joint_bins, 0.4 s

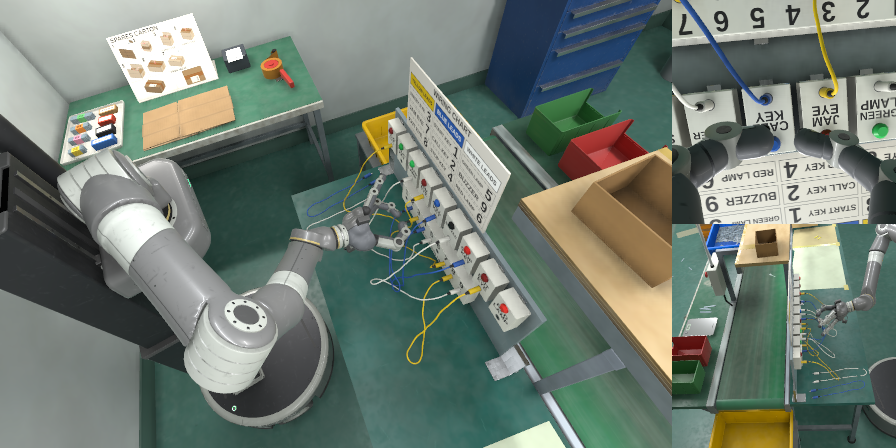R joints 78 89 41 126 -16 -73 -115, 608 -158 988, 96 -9 -26, 13 98 15, 15, tips 0 -20 158, 30 125 157, 0 18 160, -30 125 157. Torso joints 958. Base. Camera 286 -576 1781, 17 53 -83, 87 -48 -13

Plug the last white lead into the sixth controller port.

117 132 129 107 125 123 126 26 128 128 128 128 128 128 128 128 128 128 128 128 128 128 128 128
